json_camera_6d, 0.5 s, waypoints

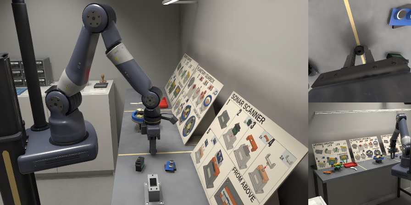R -6 191 996, 0 94 34, 11 33 -94, 29. Base. Camera 529, -1 -94 -33
{"arm": {"position": [-0.006, 0.191, 0.996], "rotation": [0.994, -0.040, 0.098, 0.106, 0.335, -0.936], "gripper": 0.029}, "base": [0.000, 0.000, 0.000]}

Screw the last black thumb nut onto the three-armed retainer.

{"arm": {"position": [-0.008, 0.134, 0.986], "rotation": [0.972, -0.084, 0.221, 0.236, 0.326, -0.916], "gripper": 0.020}, "base": [0.000, 0.000, 0.000]}
